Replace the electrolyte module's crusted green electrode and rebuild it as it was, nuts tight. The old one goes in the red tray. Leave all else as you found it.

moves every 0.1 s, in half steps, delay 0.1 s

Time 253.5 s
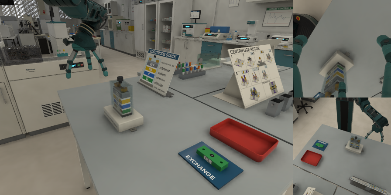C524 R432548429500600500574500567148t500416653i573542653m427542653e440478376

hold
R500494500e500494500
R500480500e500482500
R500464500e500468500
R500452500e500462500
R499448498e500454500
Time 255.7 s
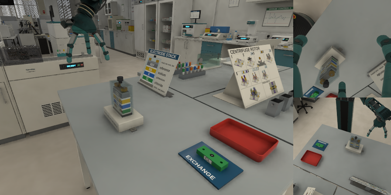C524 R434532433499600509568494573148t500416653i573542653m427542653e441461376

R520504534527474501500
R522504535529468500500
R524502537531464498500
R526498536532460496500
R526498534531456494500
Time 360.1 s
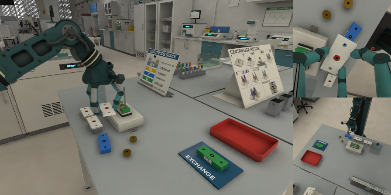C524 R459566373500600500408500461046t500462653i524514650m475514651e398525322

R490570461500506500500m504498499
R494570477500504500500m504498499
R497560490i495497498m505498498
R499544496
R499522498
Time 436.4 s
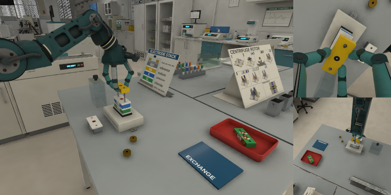C524 R467556406503600503415504447036t500466652i519511649m480511650e413517344

hold
R502508499502500501500i492494496m508494496
R502520499504500501500i492494496m508494496
R499536498i492494496m508494496
R499546498i492494496m508494496
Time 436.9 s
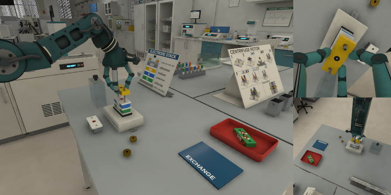C524 R467560406503600504415504447036t500466652i519511649m480511650e413518343

R500540500i492494496m507494496
R500528500i492494496m507494496
Ri492494496m507494496
R499504498t500515496i492494496m507494497
Ri492494496m507494497
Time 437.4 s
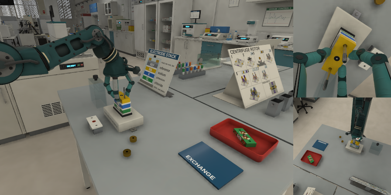C524 R467567406503600504415504447036t500466652i519511649m480511649e412519342

Ri492494496m507494496
Rt500511496i494495497m506495497
Rt500504499i498498499m502498499
R502500499500502500500t500499500i501500500m499500500
Rt500499500i501501500m499501500
Rt500499500i502501500m498501500
R500498500t500498500i502501500m498501500
R500494500t500495500i508504501m493504501
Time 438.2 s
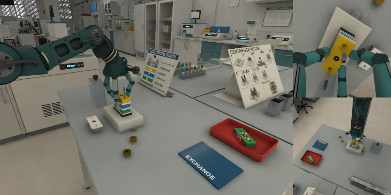C524 R467567406503600504415505448040t500463653i521512650m479512650e412519342

R501480502499498502500t500490500i515509502m484509502
R501462502t500493500i514508502m486508502
R500436500497500503500t500498499
R498420499497500503500
R495422497497500503500t500501500i502501501
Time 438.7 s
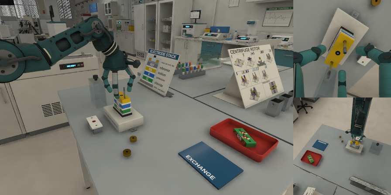C524 R467559406502600503415503447069t500455653i536521652m464521652e413518343

R488444493495500503500
R475486484
R463522477
R447554467
R438570463
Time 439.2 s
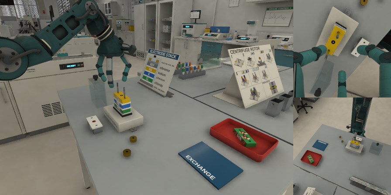C524 R462550403500600500415500447070t500456653i538522653m463521652e412518344

R433578460
R435578459
R440576462500498500500
R450572468
R468560480
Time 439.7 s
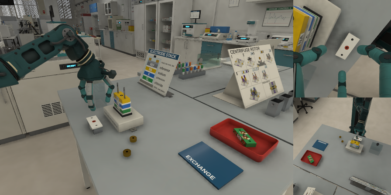C524 R446569393500600500415500447070t500456653i538522653m463521652e399525327

R487546491
R498526499
hold
hold
hold
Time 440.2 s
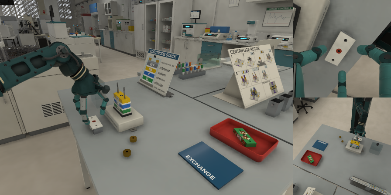C524 R442579391500600500416500446070t500456653i538522653m463521652e396526323

R499510498
R499520498500502500500
R499528498
R500530500
R500526500
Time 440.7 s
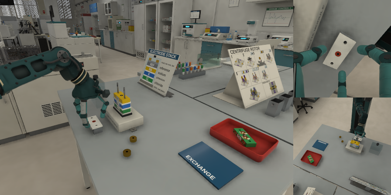C524 R442584390500600500415500447070t500456653i538522653m463521652e396526322

R500520500
R500510500500500500500
hold
hold
R499500502t500506500i495497500m504498501
Rt500511500
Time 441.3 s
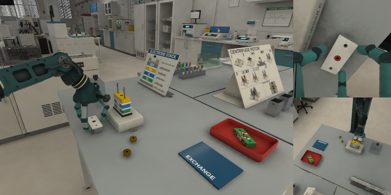C524 R442587390500600500415500447070t500456653i537522653m463521652e396526323

Rt500505500i495497500m504498500
Rt500505500i495497500m505497500
Rt500502499i497499499m503498499
Rt500507498i493496498m507496498
Rt500511497i488493496m512493496
Rt500512497i487492496m513493496
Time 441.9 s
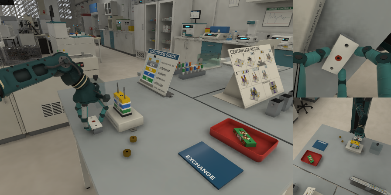C524 R442587391500600500415500447055t500464652i531518652m469518652e396526323

Rt500514496
Rt500514496i492495497
R500498500i493495498m506496498
R500494500i494495498m505496498
R500478500t500513496i495495498m504496499
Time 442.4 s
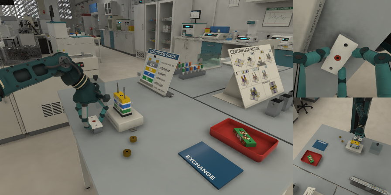C524 R442587391500600500415500447048t500464653i526515651m474515651e396526323

R502462501i495495498m503496499
R513438509t500512497i496494498m503496499
R527422516i496494498m503495499
R545418527i496494498m503495499
R557424536i497493498m502495499
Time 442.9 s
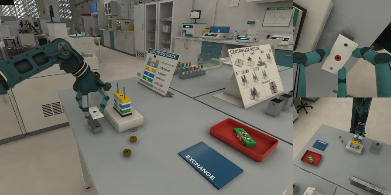C524 R444575392500600500415500447048t500464653i527515651m473515651e397525325

R565426541i497493499m502495499
R565428541i498494499m501495499
R562430539500498500500t500512497i499494499m501495499
R557436536i499494499m500495499
R547450527t500511497i499494499m500495499
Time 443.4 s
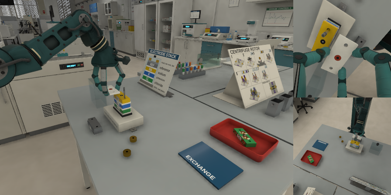C524 R460556402500600500415500447049t500464653i527516652m473516651e410519341

R530470519i499494499m500495499
R515498510t500512497i499493499m501494499
R505516505t500513496i498493498m502493499
R502516499i497492498m502493499
Ri498492498m501493499
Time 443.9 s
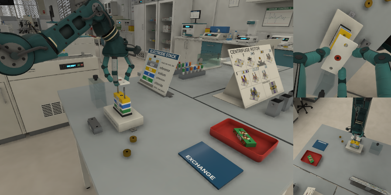C524 R467551407499600500416500446049t500464653i527516652m473516651e416515347

R500500500i498492498m501493498
Ri498492498m501493498
Rt500514496i498492498m502492499
R500504500501500498500i497491498m502491499
R500510500t500515496i497491498m503491499
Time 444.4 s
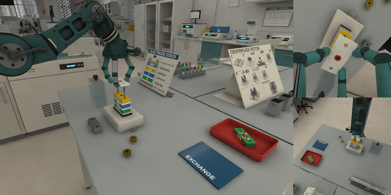C524 R467551407500600500415500447049t500464653i527515651m473516651e416515347

R500512500i497491498m502491498
R500512500502500499500i497491498m502491498
R500512500i497491498m502492498
R500510500t500514496i498492499m501492499
R500506500i498492499m501493499
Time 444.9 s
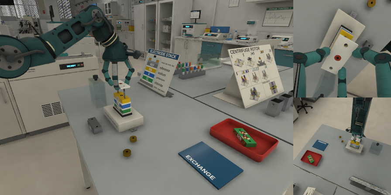C524 R467554407501600502415502447048t500464653i527515651m473516651e415516346

Ri498492499m501493499
Rt500513496i498492498m501493499
Ri498493498m501493499
R500500500i499493499m500494499
R500506500i499493499m500493499
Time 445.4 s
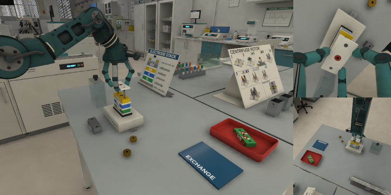C524 R467555407501600502415502447049t500464653i527516651m473516651e414516345

R500514500i498492499m501493499
R500516500t500514495i497492498m502492498
R500514500i497492498m502492498
R500508500499500498500t500514496i497492498m502492499
R499504498t500515496i496491498m502491499
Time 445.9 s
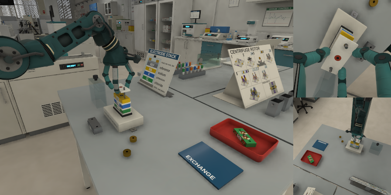C524 R467558407501600502415502447049t500464652i527516651m473516651e414517345

Ri496491498m502491499
Ri497491498m502491498
Ri497491498m502491498
R500506500501502502500i497491498m502492498
R500514500501502504500i497492498m501492498
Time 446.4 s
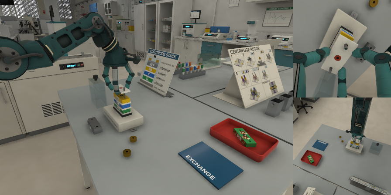C524 R467559407502600501415502447048t500464652i527515651m473516651e414517345

R502522499i497492498m501492498
R502526499i497491498m502492498
R500524500t500515495i497491498m502491498
R500518500i497491498m502491499
Ri497491498m502491499
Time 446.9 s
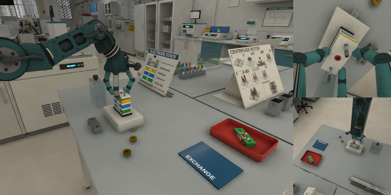C524 R468564407500600502415501447048t500464652i527515651m473516651e414517344

Ri497491498m502491499
Ri497491498m502491498
R500500500i497491498m502491498
Rt500512497i497494499m502495499
Rt500504499i499498500m500498500
Rt500499500i501500500m499500500
Rt500499500i501501500m499501500
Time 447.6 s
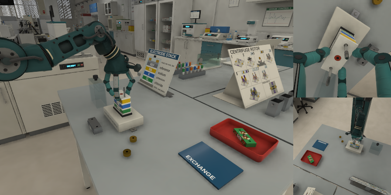C524 R468565407500600502415501447050t500463653i527516652m473516652e414517344

R500498500500502500500t500499500i502501500m498501500
Rt500499500i502501500m497501500
R500494500500500500500t500495499i507504500m493504500
R500480500t500493499i509505500m490506500
R500462500498498501500t500496500i507504501m493504501
R500440500
